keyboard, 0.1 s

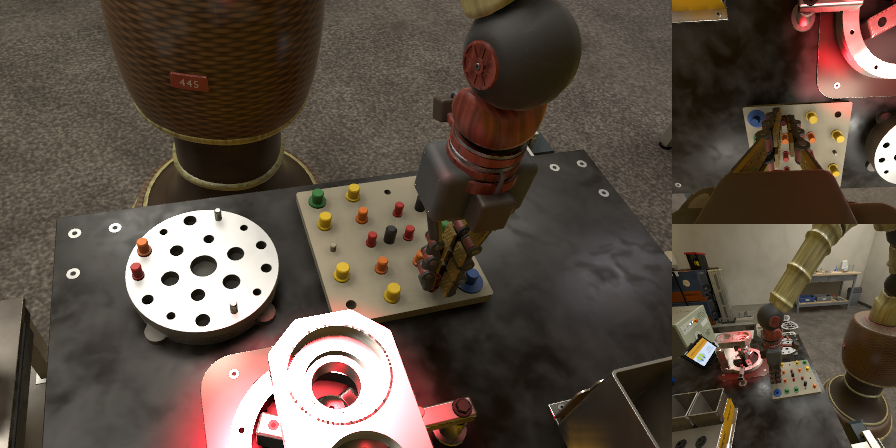R 154 498 359, 0 100 0, -97 0 -25, 7. Base. Camera 547, 6 76 65, 100 -8 0

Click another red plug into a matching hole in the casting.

> a4 r14 w1 x7
